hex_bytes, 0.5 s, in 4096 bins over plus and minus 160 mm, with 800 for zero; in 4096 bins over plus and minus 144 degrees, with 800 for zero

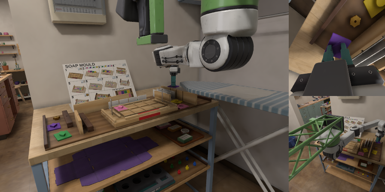R 194 239 1168, 0 100 0, -10 0 -99, 23. Base. Camera 1162, -1 26 97, 100 5 0

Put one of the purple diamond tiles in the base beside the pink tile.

5B2B4667B7FB803831FFF800800800
